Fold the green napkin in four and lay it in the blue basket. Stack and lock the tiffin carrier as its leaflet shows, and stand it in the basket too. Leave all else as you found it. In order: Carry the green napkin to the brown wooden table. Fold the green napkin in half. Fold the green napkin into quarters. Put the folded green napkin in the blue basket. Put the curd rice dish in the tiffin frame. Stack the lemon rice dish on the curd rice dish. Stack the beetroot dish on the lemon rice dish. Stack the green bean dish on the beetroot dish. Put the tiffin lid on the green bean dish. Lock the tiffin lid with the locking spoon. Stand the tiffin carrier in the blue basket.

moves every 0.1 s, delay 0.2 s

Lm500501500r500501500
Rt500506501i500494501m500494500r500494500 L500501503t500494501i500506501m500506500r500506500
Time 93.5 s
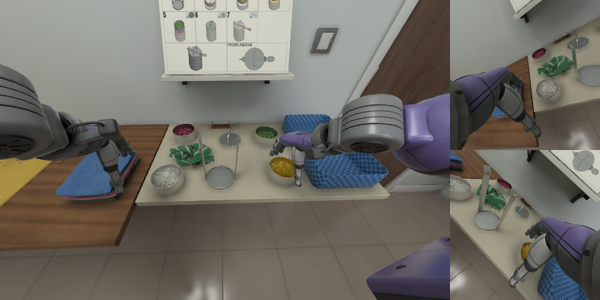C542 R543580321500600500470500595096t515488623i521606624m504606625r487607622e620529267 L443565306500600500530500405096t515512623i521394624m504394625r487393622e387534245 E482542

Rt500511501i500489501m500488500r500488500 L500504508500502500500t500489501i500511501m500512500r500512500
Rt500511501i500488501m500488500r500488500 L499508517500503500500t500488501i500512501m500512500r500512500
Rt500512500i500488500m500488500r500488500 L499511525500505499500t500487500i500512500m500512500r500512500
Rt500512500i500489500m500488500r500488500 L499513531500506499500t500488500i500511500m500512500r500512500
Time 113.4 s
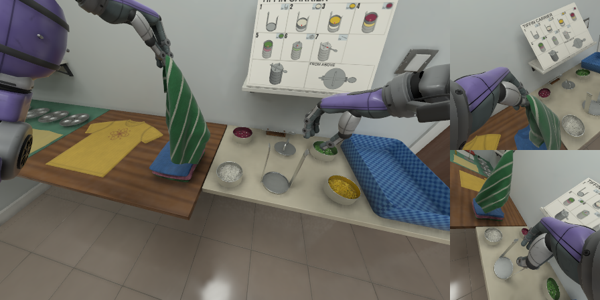C542 R555554319493599512451486586027t515526625i521568625m504568625r488569622e622532244 L464522356530595504460517410000t515454625i521446626m503452626r488453622e410535290 E500542

B499534492
B498535492
B498536493
B498537492
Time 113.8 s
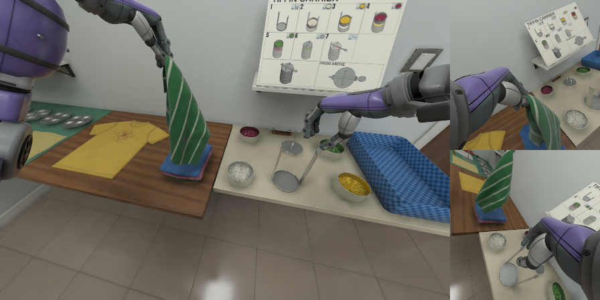C542 R555554319493599512451486586027t515526625i521568625m504568625r488569622e622532244 L464522357530595504460517410000t515454625i521446626m503452626r488453622e410535291 E500542

B499539492
B499539491
B499540491
B498540491
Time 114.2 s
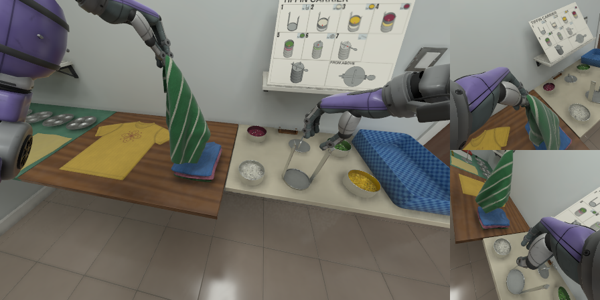C542 R555554319493599512451486586027t515526625i521568625m504568625r488569622e621532244 L464522357530595505460517410000t515454625i521446626m503452626r488453622e409535291 E500542

B498541491
B498541491
B498542491
B498541491
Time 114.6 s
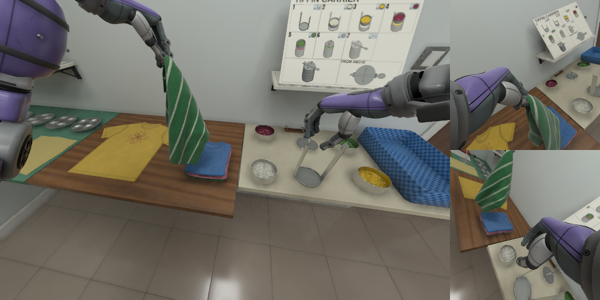C542 R555554319493599512451486586027t515526625i521568625m504568625r488569622e621532244 L464522357530595505460517410000t515454625i521446626m503452626r488453622e409535291 E500542

B499541491
B499541491
B498542491
B498541491
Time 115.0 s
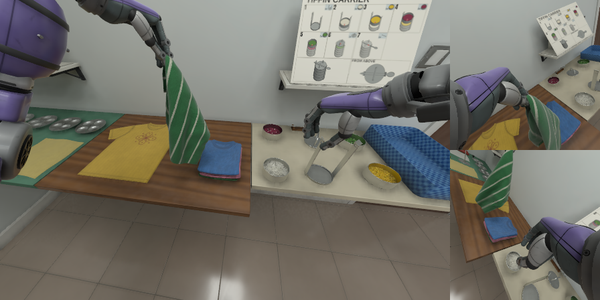C542 R555554319493599512451486586027t515526625i521568625m504568625r488569622e621532244 L464522357530595505460517410000t514454625i521447626m503452626r488453622e409535291 E500542

B498541491
B499540491
B499540491
B498540492
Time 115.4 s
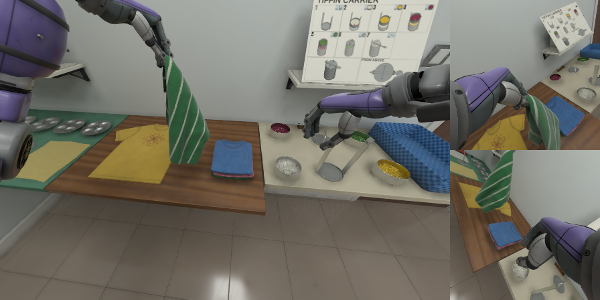C542 R555554319493599512451486586027t515526625i521568625m504568625r488569622e621532244 L464522357530595505460517410000t515454625i521446626m503452626r488453622e409535291 E500542

B498538492
B498537492
B499537492
B499535492
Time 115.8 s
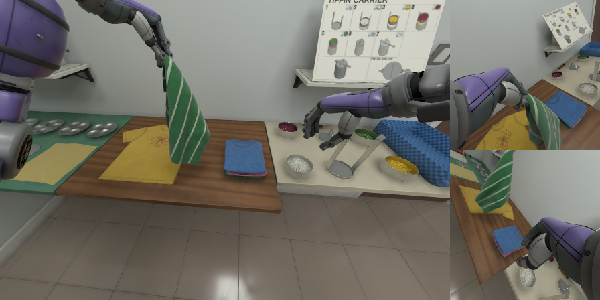C542 R555554319493599512451486586027t515526625i521568625m504568625r488569622e622532244 L464522357530595505460517410000t515454625i521446626m503452626r488453622e409535291 E500542

B499535492
B498534492
B498533493
B499531494
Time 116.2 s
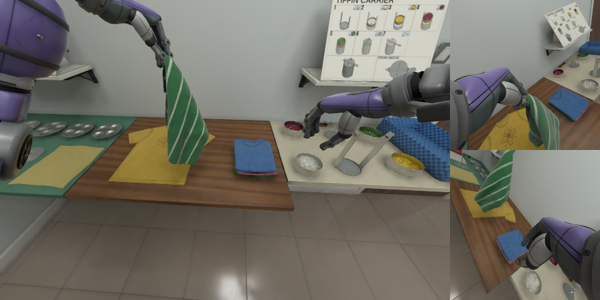C542 R555554319493599512451486586027t515526625i521568625m504568625r488569622e622532244 L464522357530595504460517410000t515454625i521446626m503452626r488453622e409535291 E500542

B499530494
B499529493
B499527494
B499525495
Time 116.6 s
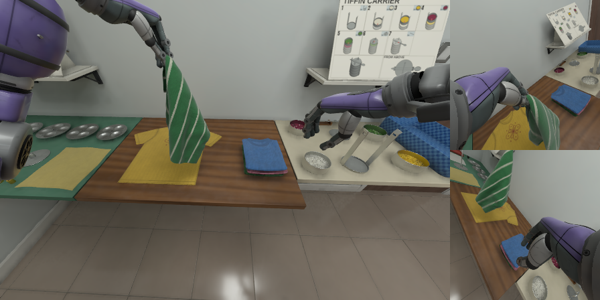C542 R555554319493599512451486586027t515526625i521568625m504568625r488569622e622532244 L464522356530595504460517410000t515454625i521446626m503452626r488453622e410535290 E500542

B499523495
B499522495
B499521495
B499519496
